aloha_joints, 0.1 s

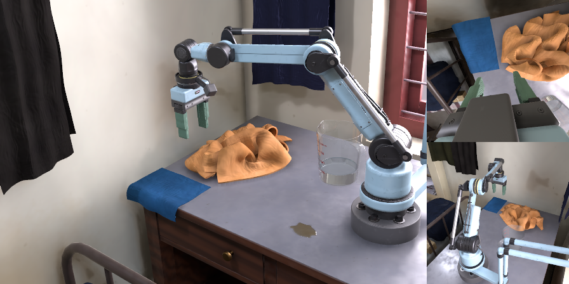R joints -12 40 94 0 90 12, 500 107 167, 0 0 -100, 0 -100 0, 66. Camera -515 1123 839, 61 -65 -45, -75 -66 -7
[-0.213, 0.705, 1.647, -0.004, 1.572, 0.209, 0.70]

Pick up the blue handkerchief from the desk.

[-0.258, 0.862, 1.696, 0.000, 1.567, 0.254, 0.70]
